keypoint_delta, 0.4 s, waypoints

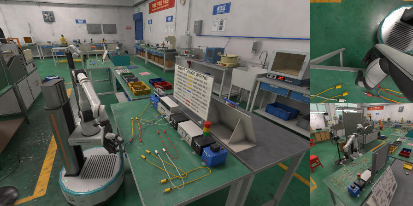R -225 714 804, 82 51 -26, -52 85 1, 12, tips 24 42 155, 25 91 157, 9 62 106, -14 57 94, -30 55 84. Base. Camera 1554, 0 42 91, 100 0 0

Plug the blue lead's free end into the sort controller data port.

R465536481515482533520488562t500500499i499500500m500500500r500500500l500500500 B500500500
